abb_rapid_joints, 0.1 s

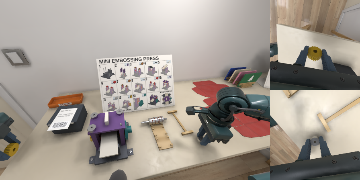R joints 118 85 -123 137 -92 85 -23, 296 -315 909, 1 0 -100, 96 -26 1, 24. L joints 130 89 -125 124 93 -93 -52, 333 383 951, 1 0 -100, 100 5 1, 37. Torso joints 359. Base. Head -8 35. Camera 117 -12 1305, 81 -11 -57, -14 -99 0
T_ROB_R: MoveAbsJ [118.3,85.3,-123.2,137.2,-92.3,84.6,-23.4], vmax, fine, tool0;
T_ROB_R: g_MoveTo 24.3;
T_ROB_L: MoveAbsJ [129.6,89.1,-124.9,124.0,92.9,-93.0,-52.2], vmax, fine, tool0;
T_ROB_L: g_MoveTo 37.1;
Set_torso [359.2];
Set_base [0.0,0.0,0.0];
Set_head [-8.0,34.9];

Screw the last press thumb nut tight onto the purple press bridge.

T_ROB_R: MoveAbsJ [122.2,82.5,-116.9,137.4,-83.6,90.1,-39.3], vmax, fine, tool0;
T_ROB_R: g_MoveTo 0.0;
T_ROB_L: g_MoveTo 0.3;
Set_base [-0.1,-0.1,0.0];
